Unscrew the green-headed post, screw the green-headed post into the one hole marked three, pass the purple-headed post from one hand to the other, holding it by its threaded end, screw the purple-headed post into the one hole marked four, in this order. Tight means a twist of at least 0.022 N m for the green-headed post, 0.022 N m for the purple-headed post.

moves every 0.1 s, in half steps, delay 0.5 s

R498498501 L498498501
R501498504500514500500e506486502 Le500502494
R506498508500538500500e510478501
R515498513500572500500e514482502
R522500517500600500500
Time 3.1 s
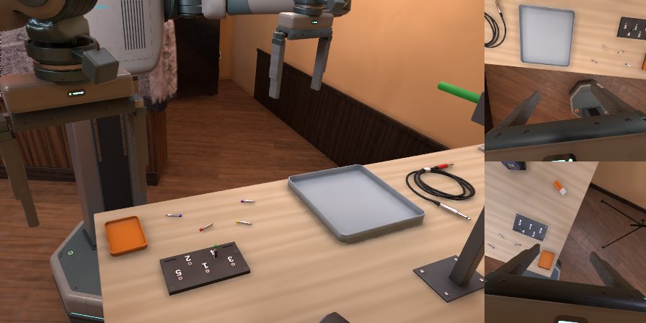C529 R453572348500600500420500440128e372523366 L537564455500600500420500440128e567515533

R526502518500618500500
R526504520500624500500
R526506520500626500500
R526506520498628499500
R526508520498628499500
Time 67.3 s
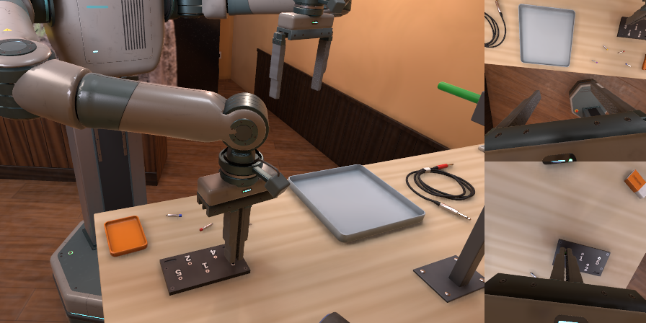C529 R504616371500600500402500481005e419541382 L537564455500600500420500440128e567515533

R498500501500638500500
R498500501498638499500
R498500501498636499500
R498500501500636500500e502520509
R498500501501636498500
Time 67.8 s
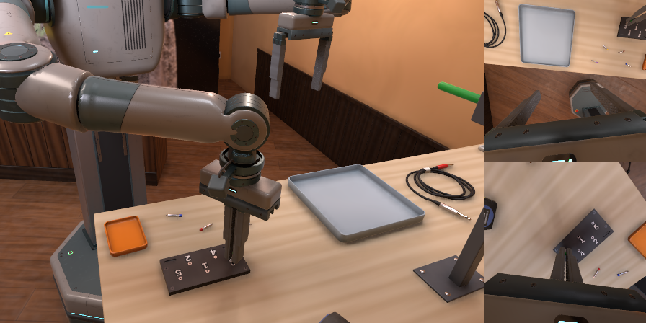C529 R504616371499600500435500576005e420543383 L537564455500600500420500440128e567515533

R498500501501636498500
R497500503500636500500
R497500503500636500500
R497500503500636500500
R497500503500636500500
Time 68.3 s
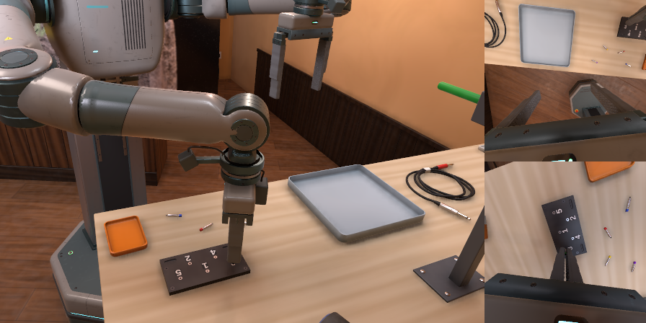C529 R504616371500600500534500594005e419546383 L537564455500600500420500440128e567515533

R497500503500636500500
R497500503500636500500
R497500503501636498500
R497500503501638498500
R497500503501638498500
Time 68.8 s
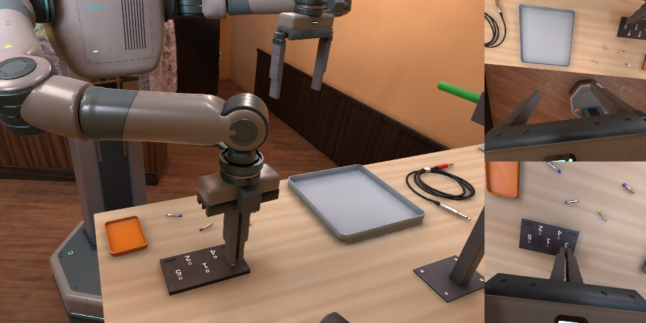C529 R504616371500600500596500526005e419549384 L537564455500600500420500440128e567515533

R499500502502634501500e514522516
R499500502502598501500
R499500502500552500500
hold
hold
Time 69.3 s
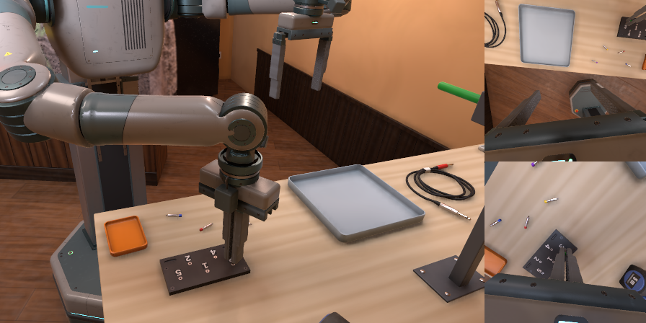C529 R504616371500600499570499428005e419552385 L537564455500600500420500440128e567515533

hold
R498500501501452498510
R498500501501404498509
R498500501500372500500
R498496501500364500500
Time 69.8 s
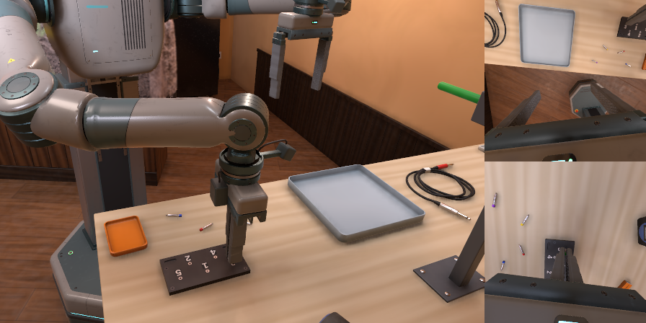C529 R504616371500600500533500405005e420554386 L537564455500600500420500440128e567515533

R498496501500364500500
R498496499500364500500
R496496499500364500500
R498496501502364501500
R498496501502364499500
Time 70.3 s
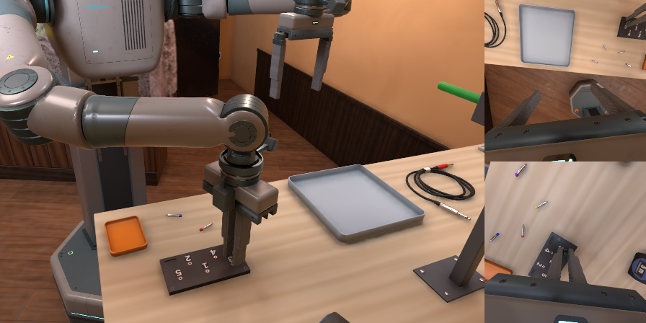C529 R504617371500600500589500455014e420552385 L537564455500600500420500440128e567515533

R498496501501364498500
R496498501500364500500
R498496501500362500500
R498498501500362500500
R498498501500364500500
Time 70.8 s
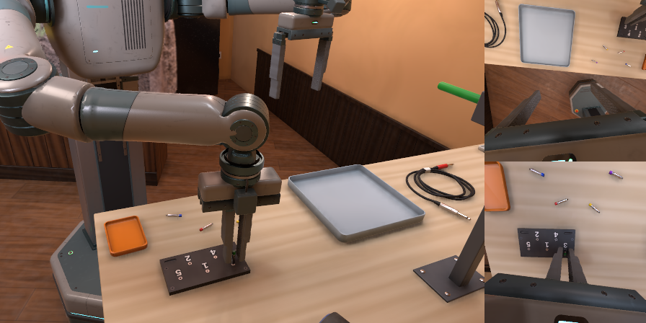C529 R504616371500600500583500556014e420548384 L537564455500600500420500440128e567515532

R496498501500364500500
R498496499500364500500
R498496499502364501500
R498498499502364501500
R496498501502364501500
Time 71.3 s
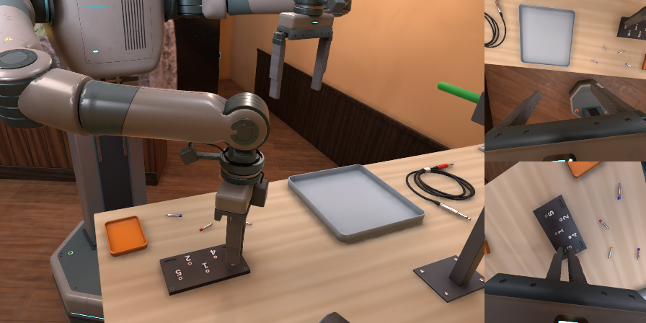C529 R504616371499600500502500600014e419544383 L537564455500600500420500440128e567515533

R498498501501364498500
R498498501501364498500
R496498501500364500500
R496498501500362500500
R498498501500362500500
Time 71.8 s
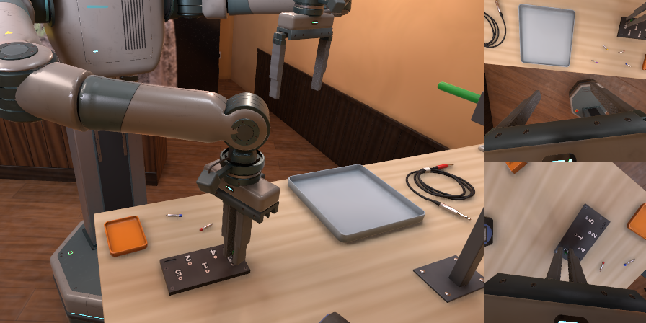C529 R504616371499600500414499551014e420542383 L537564455500600500420500440128e567515533

R498498501500370500500
R498498501500440500500
R498498501500530500486e509512507
R498498501500600500500
R498498501500630500500
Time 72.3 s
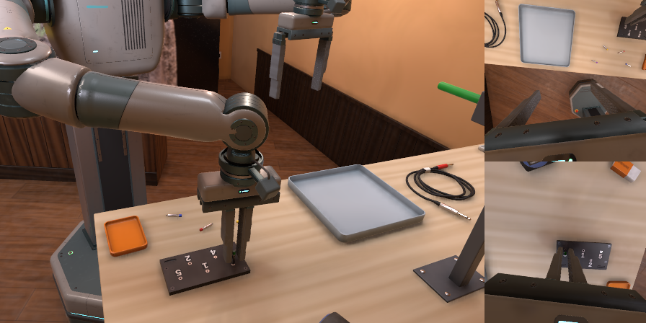C529 R504616371500600500414500450014e419540382 L537564455500600500420500440128e567515533

R498498501500638500500
R498498501500638500500
R498498501500636500500
R498500501500636500500
R498500501500636500500
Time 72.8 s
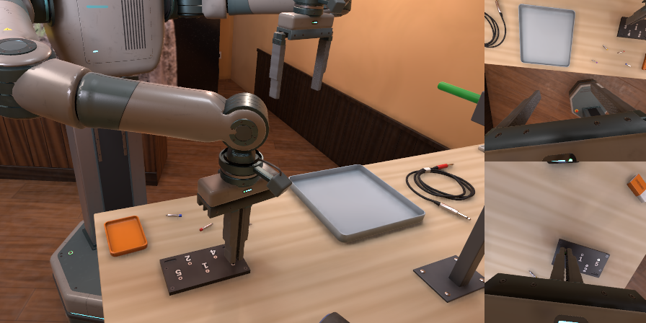C529 R504616371500600500403500476005e419541382 L537564455500600500420500440128e567515533

R498502501500636500500
R498502501500636500500
R498502501498636499500
R498502501498636499500
R498502501500636500500e502522509
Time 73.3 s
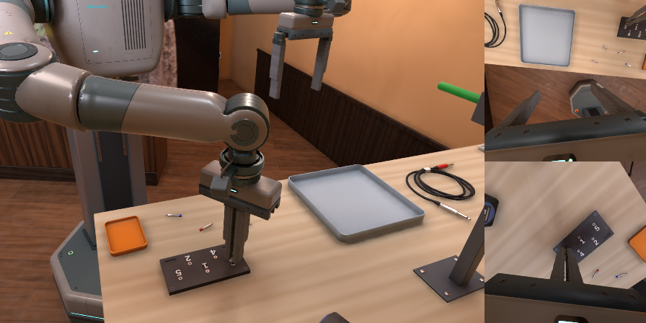C529 R504616371499600500432500573005e420543383 L537564455500600500420500440128e567515533

R498502501501638498500
R498502501501638498500
R498502501500636500500
R498502501500636500500
R498502501500636500500
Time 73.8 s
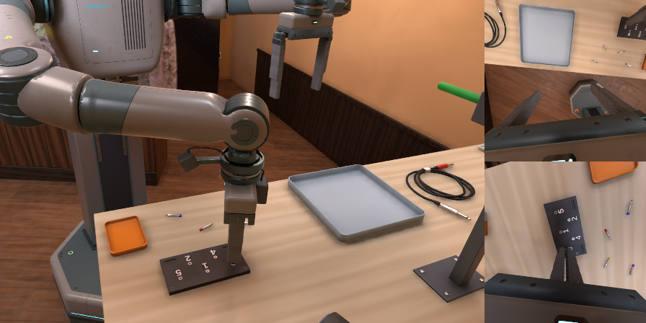C529 R504616371499600500520500598005e420545383 L537564455500600500420500440128e567515533

R497502503500636500500
R498502501500636500500
R498502501500636500500
R498502501500636500500
R498502501501638498500
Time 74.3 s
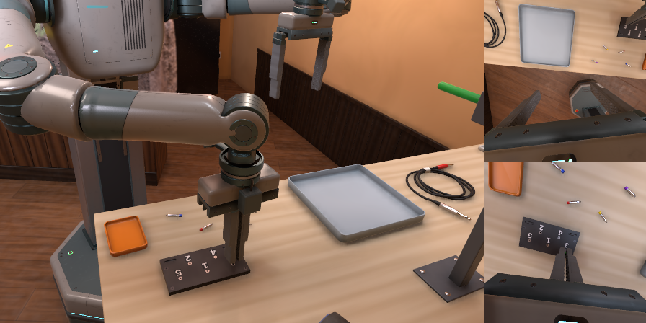C529 R504616371500600500598500520005e419548384 L537564455500600500420500440128e567515533

R498502501501636498500
R498502501500608500500
R498502501500562500500
hold
hold
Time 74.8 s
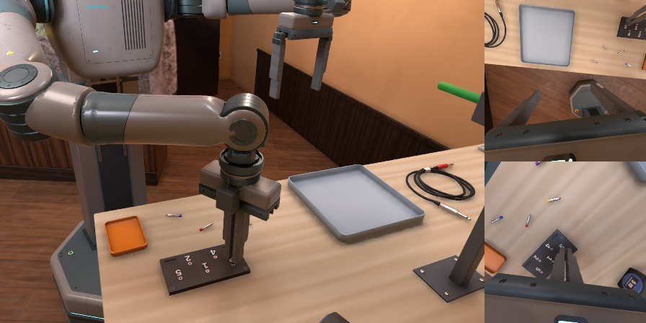C529 R504616371500600500573500432005e420552385 L537564455500600500420500440128e567515533

hold
R498498501500500500500
hold
hold
hold
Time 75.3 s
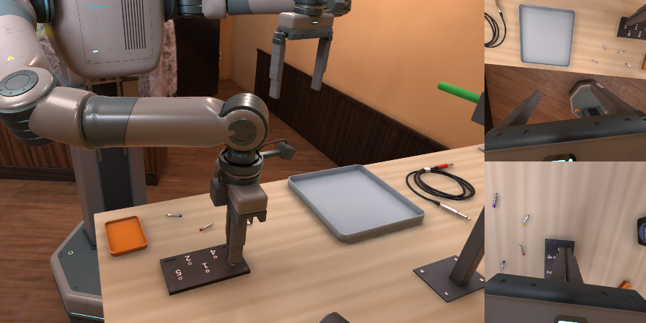C529 R504616371500600500532500405005e420553386 L537564455500600500420500440128e567515533

hold
R498500501501452498510e504478493
R498500501501404498509
R498500501500372500500
R498498501500366500500
R498496501500364500500
R498496499500364500500
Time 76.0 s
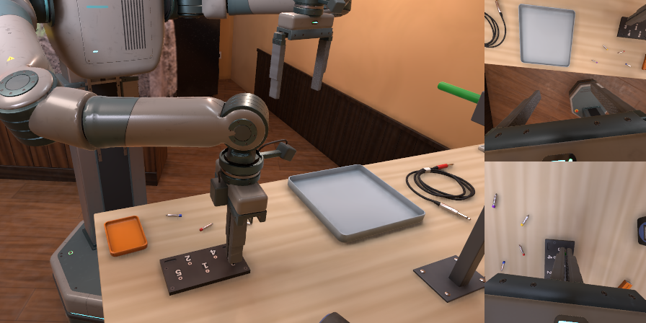C529 R504617371500600500539500408015e420552386 L537564455500600500420500440128e567515533

R496496501500362500500
R498496501502364501500
R498496501500364500500
R498496499501364498500
R496498501501364498500
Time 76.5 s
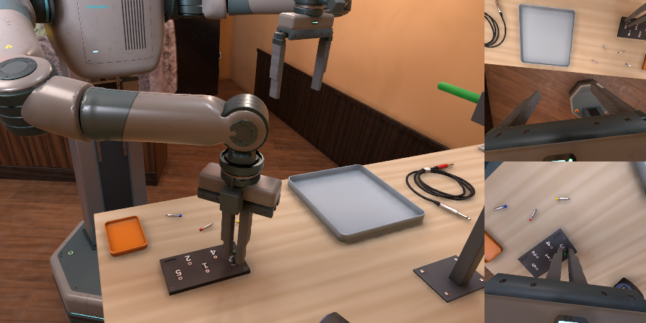C529 R504617371500600500599500485014e419547384 L537564455500600500420500440128e567515533

R496498499500364500500
R496498501500364500500
R498498501500362500500
R498496501500362500500
R498498501500364500500
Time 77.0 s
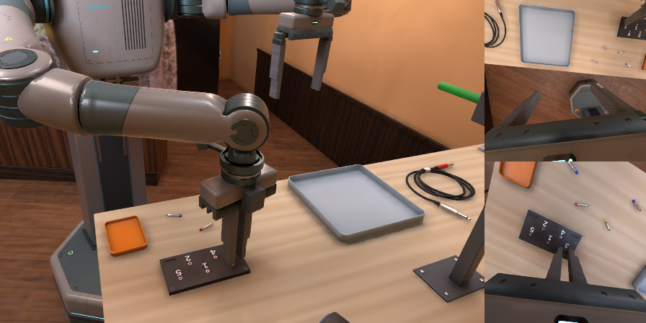C529 R504616371500600500561500579014e419544383 L537564455500600500420500440128e567515533

R498498501500364500500
R496498499500364500500
R496498499500364500500
R498496501502364501500
R498498501502364501500
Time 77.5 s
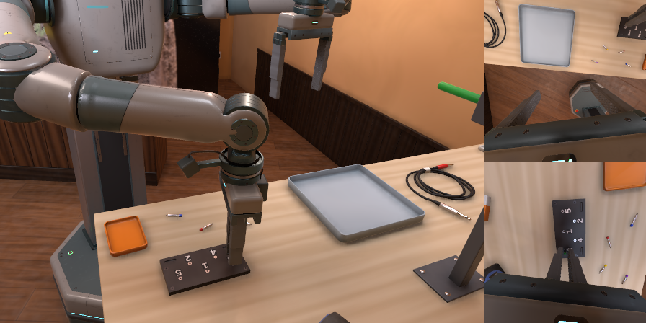C529 R504616371500600500461500592014e419542382 L537564455500600500420500440128e567515533

R498498501500362500500
R498498501500364500500
R498498501500364500500
R498498501500370500500
R496498501500438500500
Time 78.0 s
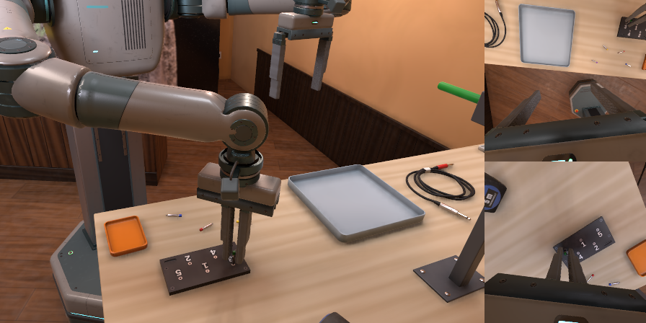C529 R504616371500600500401500511014e419540382 L537564455500600500420500440128e567515533

R496498499500530500486
R496498499500602500500
R498498501500630500500
R498498501500636500500
R498498501500636500500
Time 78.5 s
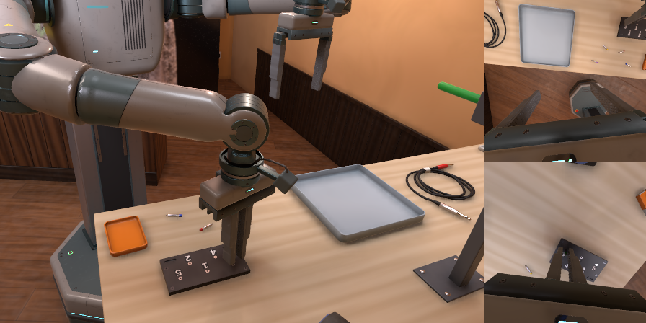C529 R504617371500600500430500428014e420539382 L537564455500600500420500440128e567515533

R498498501500636500500
R498500501500636500500e502518507
R498500501500636500500
R498500501500636500500
R498502501500638500500
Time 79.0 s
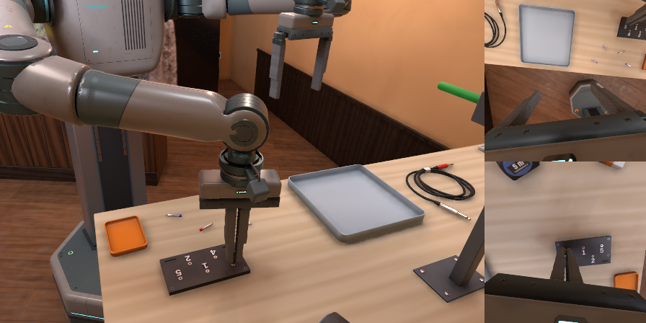C529 R504616371500600500400500508005e419540382 L537564455500600500420500440128e567515533

R498502501500638500500
R498502501500636500500
R498502501500636500500
R498502501500636500500
R497502503500636500500
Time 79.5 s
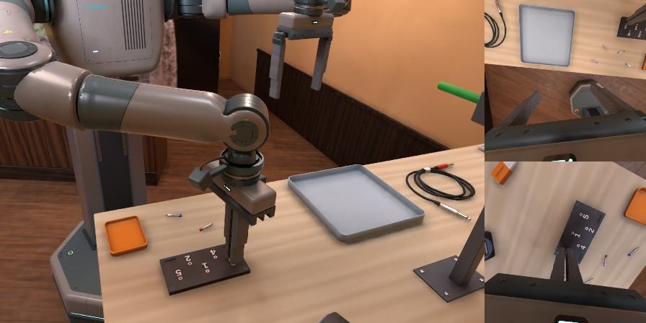C529 R504617371500600500458500591005e420542383 L537564455500600500420500440128e567515533

R497502503500636500500
R497502503500636500500
R497502503500636500500
R497502503500636500500
R497502503500638500500
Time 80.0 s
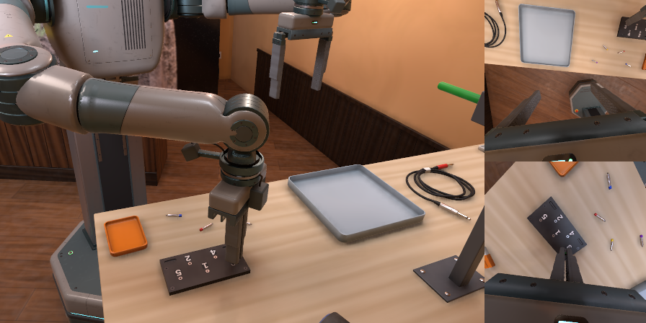C529 R504617371500600500567500574005e419544383 L537564455500600500420500440128e567515533

R497502503500638500500
R497502503501636498500e508524509
R497502503501636498500
R498502501501636498500
R499502502502606501500
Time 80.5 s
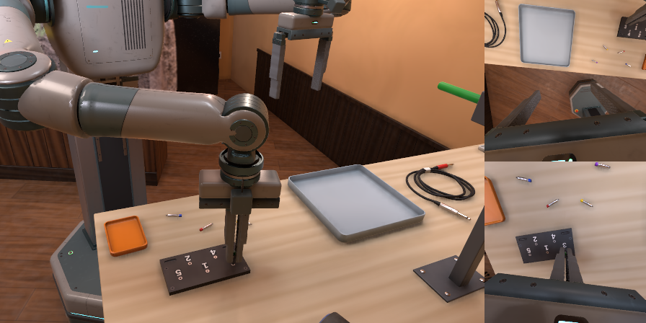C529 R504617371500600500599500488005e419546384 L537564455500600500420500440128e567515533

R499502502502562501500
hold
hold
hold
R498498501500500500500
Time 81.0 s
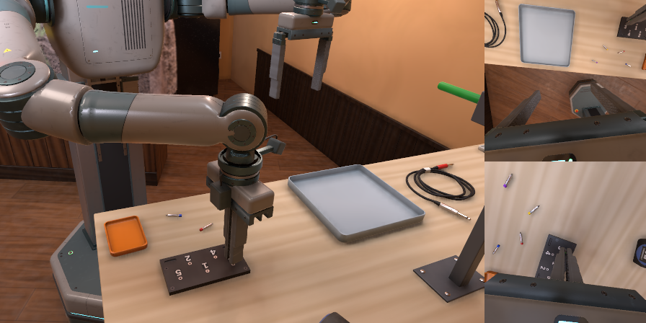C529 R504617371500600500542500409005e419550385 L537564455500600500420500440128e567515533

hold
hold
hold
hold
R498500501501450498510e501490498
R498500501501404498509
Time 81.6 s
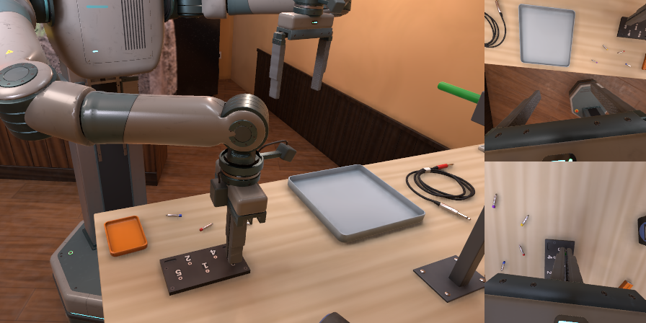C529 R504617371499600500532500405005e420550385 L537564455500600500420500440128e567515533

R498500501501372498500
R498498501500366500500
R498496501500364500500
R498496501500364500500
R498496501501364498500
R498496499501364498500
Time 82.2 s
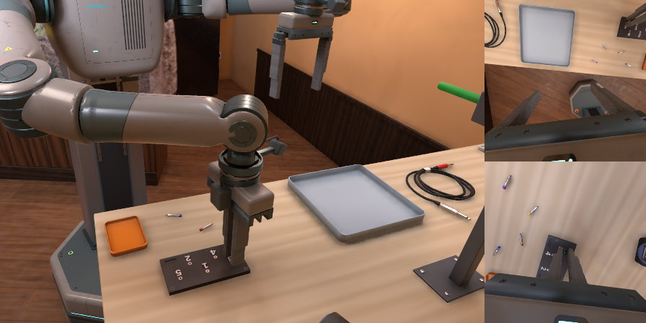C529 R504617371500600500578500437014e419548384 L537564455500600500420500440128e567515533

R496498501500362500500
R498498499500362500500
R498496501500364500500
R498496501500364500500
R496496501500364500500
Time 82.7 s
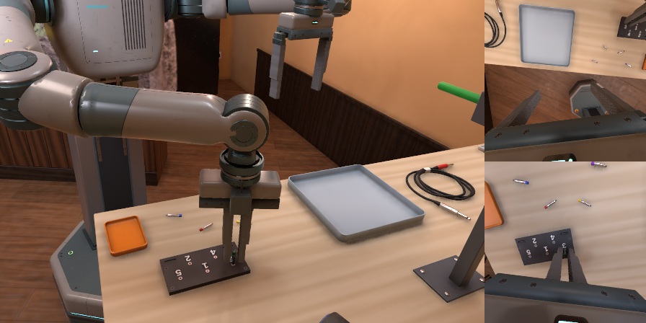C529 R504617371500600500596500527014e419545383 L537564455500600500420500440128e567515533

R496498501500364500500
R498498501502364499500
R498498499502364499500
R498498499500364500500
R498498501500364500500
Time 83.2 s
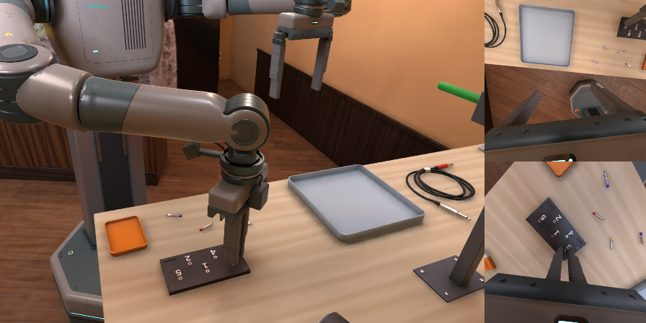C529 R504617371499600500523501597014e420542383 L537564455500600500420500440128e567515533

R498498501500362500500
R496498501500362500500
R496498499500364500500
R498498501500364500500
R498498501500364500500
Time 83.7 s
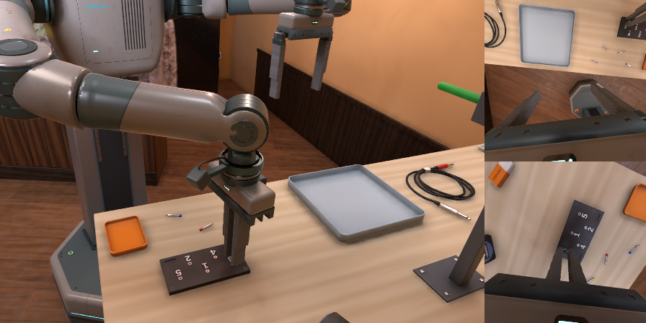C529 R504617371500600500427500568014e420540382 L537564455500600500420500440128e567515533

R498498501500364500500
R496498501500370500500
R498496501500440500500
R498496501500530500486
R498498499500600500500
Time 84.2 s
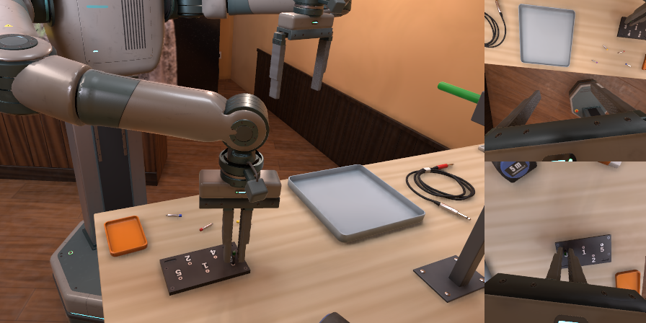C529 R504617371500600500405500469014e420539382 L537564455500600500420500440128e567515533

R498498501500628500500
R498498501500636500500
R498498501500638500500
R498498501500638500500
R498500501500636500500
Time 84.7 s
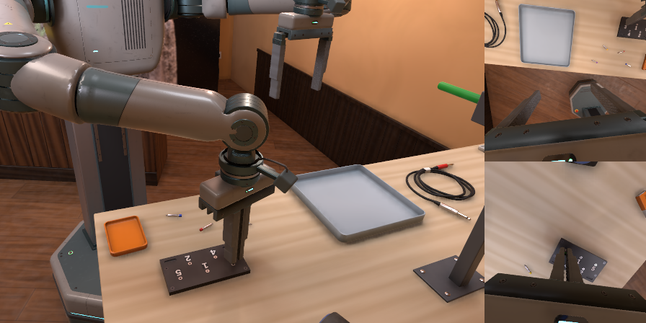C529 R504617371500600500415500447005e419538382 L537564455500600500420500440128e567515533

R498500501500636500500
R498502501500636500500
R498502501500636500500e502518507
R498502501498636499500
R498502501498636499500
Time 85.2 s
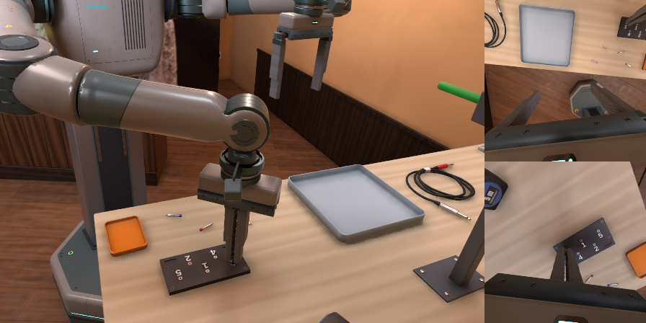C529 R504617371499600500412499548005e420540382 L537564455500600500420500440128e567515533

R498502501500636500500
R498502501501636498500
R498502501501638498500
R497502503500638500500
R497502503500636500500
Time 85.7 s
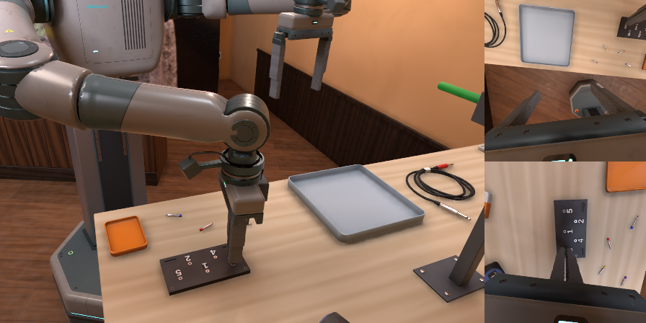C529 R504617371499600500499500600005e420542383 L537564455500600500420500440128e567515533

R497502503500636500500
R497502503500636500500
R497502503500636500500
R497502503500636500500
R497502503501636498500
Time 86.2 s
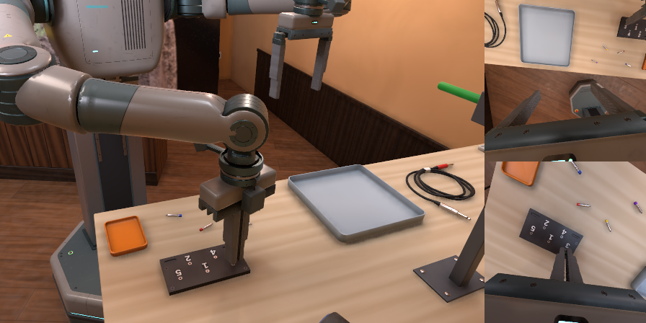C529 R504617371500600500587500550005e419544383 L537564455500600500420500440128e567515533

R497502503501636498500
R498502501501636498500
R499502502502608501500
R499502502502562501500
hold
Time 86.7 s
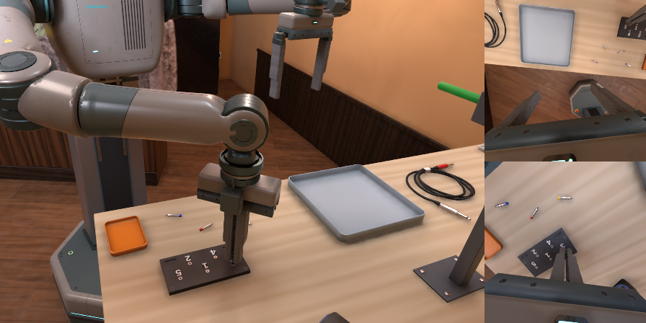C529 R504617371500600500586500449005e419546383 L537564455500600500420500440128e567515533

hold
hold
R498498501500500500500
hold
hold
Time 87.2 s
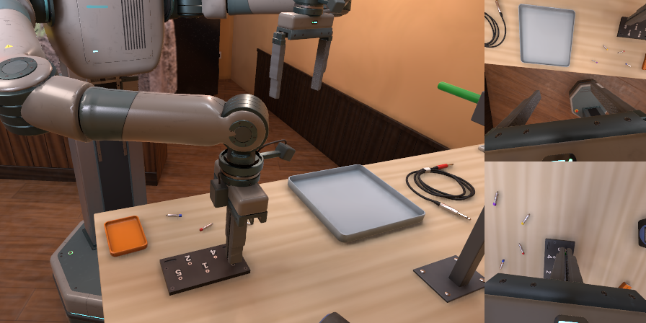C529 R504617371500600500533500406005e419548384 L537564455500600500420500440128e567515533

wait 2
R498500501501452498510
R499500502501404498509
R498500501500372500500
R498498501500366500500
R498498501500364500500
R498496499501364498500
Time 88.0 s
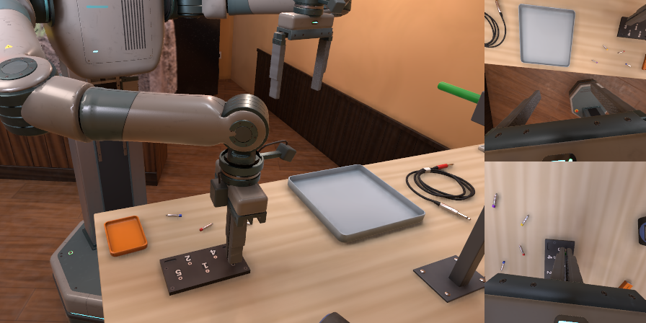C529 R504617371500600500547500412014e419548384 L537564455500600500420500440128e567515533

R496496501501364498500
R496496501501364498500
R496496501500364500500
R498496501500362500500
R498496499500362500500
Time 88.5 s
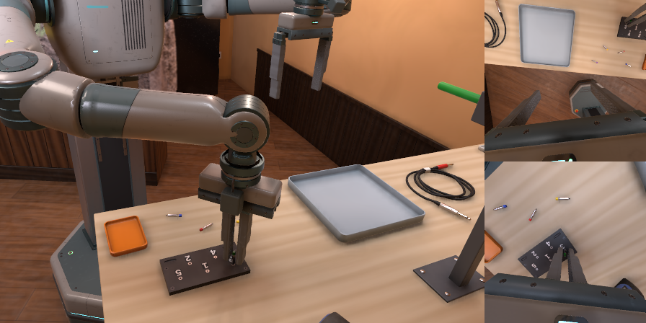C529 R504617371500600500599501485014e420545383 L537564455500600500420500440128e567515533

R498498501500364500500
R498498501500364500500
R498498501501364498500
R496498499501364498500
R496498499500364500500
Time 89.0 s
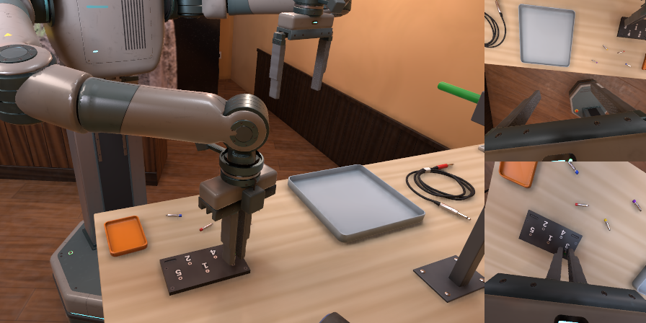C529 R504617371499600500561500579014e419543383 L537564455500600500420500440128e567515533

R498498501500364500500
R498498501500364500500
R498498501500364500500
R498496501500362500500
R498498501500362500500
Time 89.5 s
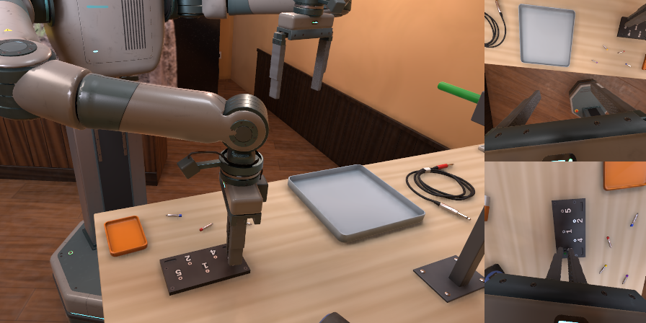C529 R504617371500600500461500592014e419541382 L537564455500600500420500440128e567515533

R496498501500364500500
R496498499500364500500
R498498499500364500500
R498498501500370500500
R498498501500440500500
